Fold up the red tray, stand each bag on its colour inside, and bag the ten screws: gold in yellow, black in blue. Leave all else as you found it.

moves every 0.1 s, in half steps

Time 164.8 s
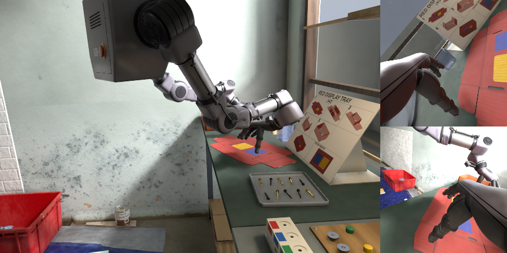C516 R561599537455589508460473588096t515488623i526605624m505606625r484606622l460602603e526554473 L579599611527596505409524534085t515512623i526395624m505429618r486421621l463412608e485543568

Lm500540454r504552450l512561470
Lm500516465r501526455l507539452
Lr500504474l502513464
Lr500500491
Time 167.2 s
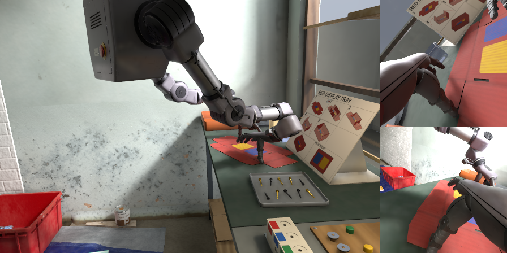C516 R561612540456589507460474588096t517462606i529632605m505633605r481633602l455625582e532550476 L576610608527596505409524534073t512514622i526396624m505456575r489460566l473463560e485543568

R466504463 L486506452t503499501
R470502454t497500500 L494504446t505498501
R483498455 L503500458
R488492466 L508494483t507495502
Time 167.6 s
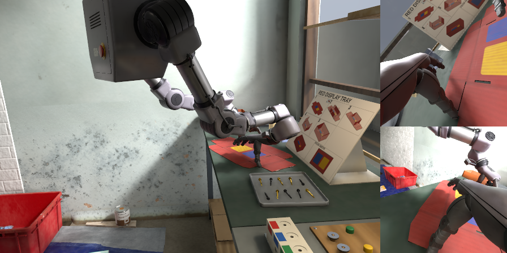C516 R557612531456590507460474588096t516462607i529632605m505633605r481633602l455625582e523557470 L576610600527596505409524535074t513514622i526396624m505456575r489460566l473463560e480550560

R503490480500500494500t497500500 L504478499t504493503i499508501
R525494489496502479500 L496456501t501491502i499511501
R545498488491504466500t500500499 L479456485496500504500t499490501i499512501
R551502488491504460500t502499499 L454476458492500509500t499489500i499510496
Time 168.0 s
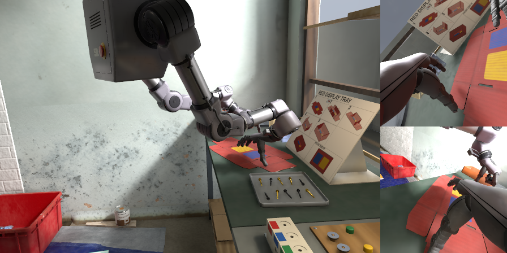C516 R563611528472596504458484590096t514463607i529632605m505633605r481633602l455625582e520559468 L573603598525597503409523534057t515504624i525408626m505456575r489460566l473463560e478552558

R549504490491504460500 L435498438489500511500t499491500i499510491
R547508490490504462500 L423508430487500513500t500495499i500506493
R537518491491504469500 L422508428489500514500t500498496i500504493
R521530496496502482500 L423508427489500514500t500494492i500504494
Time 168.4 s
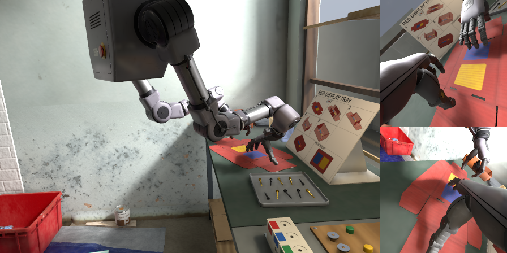C516 R573614526495600499459499591096t515462606i529632605m505633605r481633602l455625582e518559469 L557604584517598496407517532043t515495623i524418616m505456575r489460566l473463560e467562548

R508540497494500492500 L422508426487500513500t500495493
R501540499493500496500 L422510426486500514500t500496493
R499528501493500496500 L422510428487500516500t500496493
R496526499m500497504 L420510427487500516500t500498500i500502500
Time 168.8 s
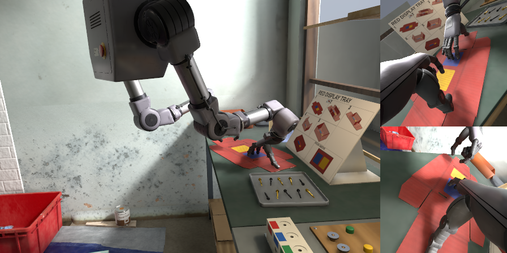C516 R574618526499600497458502591096t518462606i529633603m505637601r481633601l455625582e518559470 L541606568508599487405511531034t515488614i524421612m505456575r489460566l473463560e455567535

Rt497501500m500495506 L425516434487500513500t500495501i499506499m500500498r500500498l500500498
Rt496501500 L440526449490500510500t500499498i500499500m500501500r500500499l500500499
Rm500493507 L463526469493500507500t500497498i500501500m500501499
Rt495501501m500493508 L484514487t500495498i500503499m500500497r500500497l500499498
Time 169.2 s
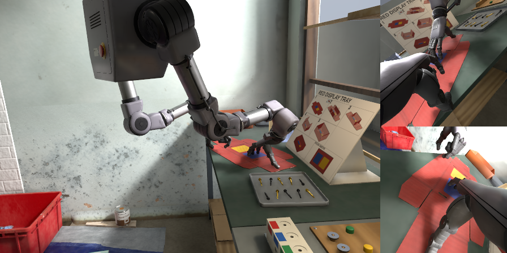C516 R574618526499600498458502591096t518462606i529633603m505637601r481633601l455625582e518559470 L531610558502598481405507530030t515485613i524423612m505457574r489460565l473463559e447568525

Ri500498502m500492509 Lt500501498i500498500m500500501r500500501l500500501
Rm500491509 Lm500500502
Rt494501501i500498502m500490509 Lm500500502
Rm500489509
Rm500489509 L497500503
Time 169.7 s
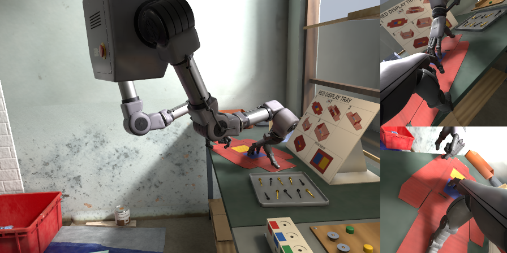C516 R574618526499600498459501591096t517462606i529633604m505637603r481633602l455625582e518559470 L531610558501598481405507530033t515486611i524421612m505457574r489460566l473463560e447568525

Rt493501500i500498501m500488509 L496498504
Rm500487509
hold
Rt493502501m500486510
hold
Rm500485510 L500502503
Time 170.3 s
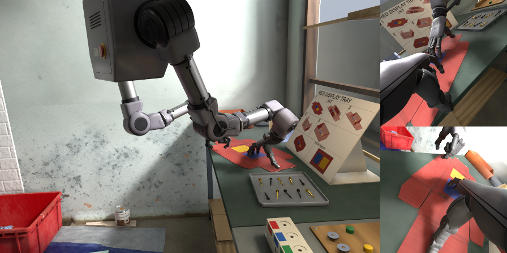C516 R574618526499600499459501591096t516462606i529632604m505637603r481633602l455625582e517559470 L530610559501598481405507530033t515486611i524421612m505457574r489460566l473463560e447568526

Rm500484510 L501518501
Rt492502501m500484511 L504532501
Rm500483511 L506530503
L510518507
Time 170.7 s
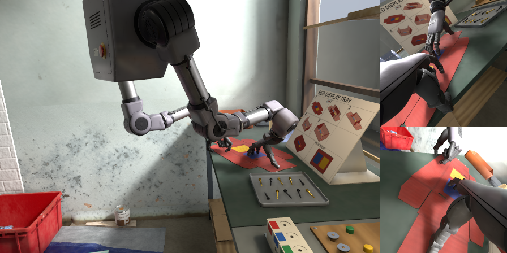C516 R574618526499600499459501591096t515462606i529632604m505636603r481633602l455625582e517559470 L532615559501598481405507530033t515486611i524421612m505457574r489460566l473463560e447568526

Rm500482511 L513508510
Rm500481511 L516500510
L513494507
Rm500480512 L506490503
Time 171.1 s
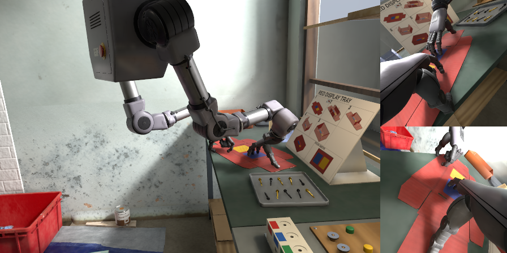C516 R574618526499600499459501591096t515462606i529632605m505636604r481633602l455625582e517559470 L534615560501598481405507530035t517488612i524421612m505457574r489460566l473463560e450568528

R496528496 L501488501
Rt494502501i500500501m500480512 L499492501t497498499
Rm500479511 L490496499
L483500494t498497499
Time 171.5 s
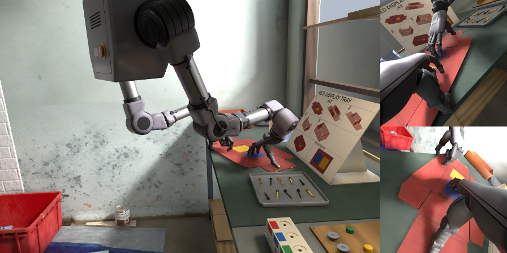C516 R574618527499600499459500591096t515462606i529632605m505635604r481633602l455625582e517559470 L533614560502598481405507530033t515487611i524421612m505457574r489460566l473463560e449568527

Rm500478512 L484506496
Ri500500499 L493512499t501500500
L507510504
Rt495503502m500478512 L517502508
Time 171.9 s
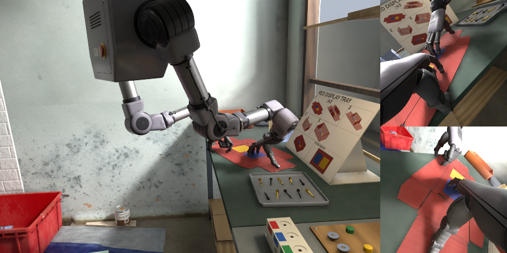C516 R574618527499600499459500591096t514462606i529632605m505635604r481633602l455625582e517559470 L533616560501598481405507530033t516486611i524421612m505457574r489460566l473463560e448568527

Rm500477512 L516490507
L507478504
L509460506496502501500
Rt496503502 L517448511492502503500t498498499
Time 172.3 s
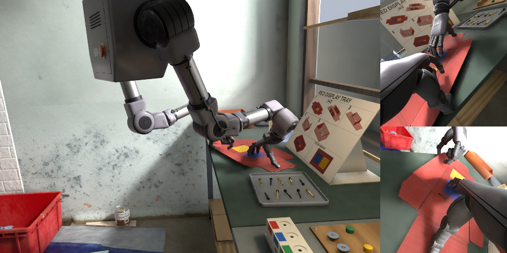C516 R574618527499600499459500591096t514462606i529632604m505635604r481633602l455625582e517559470 L535611560500598479405507530035t517488612i524421612m505457574r489460566l473463560e450568529

Rm500476512 L533444518487502504500t498498499
L544448524482502504500
Rm500476512 L554462528479502507500
L558478529479502507500t497496498
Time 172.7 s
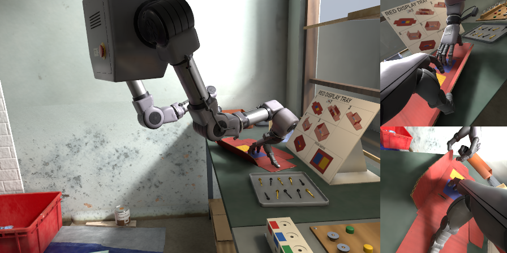C516 R574618527499600500460500592096t514462606i529632604m505634605r481633602l455625582e518559470 L543602565496594467405506530035t518489612i524421612m505457574r489460566l473463560e459566539

Rt497503502m500476512 L554494525482502504500
L543504520486500503500t494496498
L524490510490500501500t494497499
Rm500476511 L514468508497500500500t495499500
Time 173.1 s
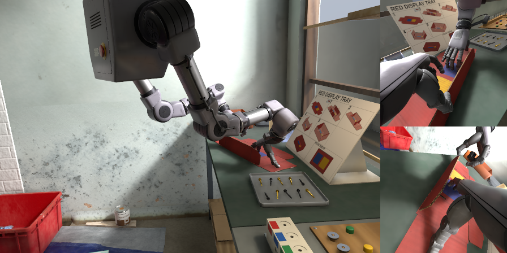C516 R574617527499600500460500591096t515462606i529632604m505634605r481633602l455625582e518559470 L551600568493591459405506530032t515486610i524421612m505457574r489460566l473463560e468561548

Rt497503502 L527470524510496501500
L546490542520490503500t501501501
L561508555530486504500t503502501
L568516562535486504500
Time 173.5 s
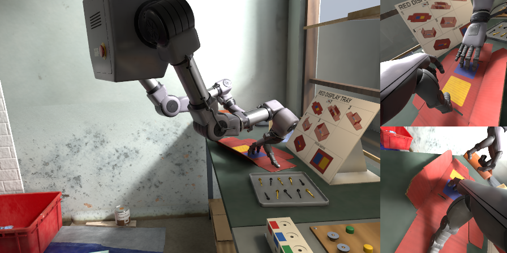C516 R574617527499600500459500591096t515462606i529632604m505634605r481633602l455625582e518559470 L562598578494596473403500523032t514486611i524421612m505457574r489460566l473463560e476556550

L571518562535486504500
Rm500476512 L570518563537484503500
L570522563537484503500
L564528558535486504500
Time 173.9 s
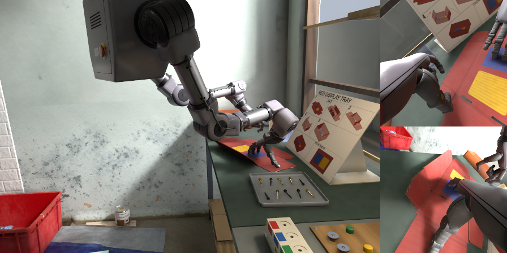C516 R574617527499600500459500591096t515462606i529632604m505634605r481633602l455625582e518559470 L576602592492600496401493512033t515487611i524421612m505457574r489460566l473463560e489546553

L544542538525490503500
L521552518
Rt497503503m500475512 L504540504506498500500
L499518501
